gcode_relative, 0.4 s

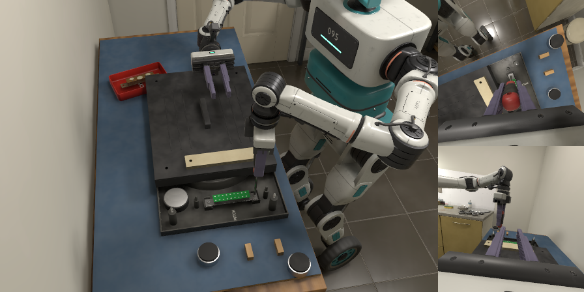R 489 -30 225, 27 96 -6, 96 -27 0, 32. L 495 215 167, 0 0 -100, 49 87 0, 32. Base. Camera 901 807 1020, -30 -61 -74, -90 43 1

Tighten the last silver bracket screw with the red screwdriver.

T2 G91 G1 X-0.6 Y-1.3 Z1.1 A0.1 B-0.1 C48.4 S18.4
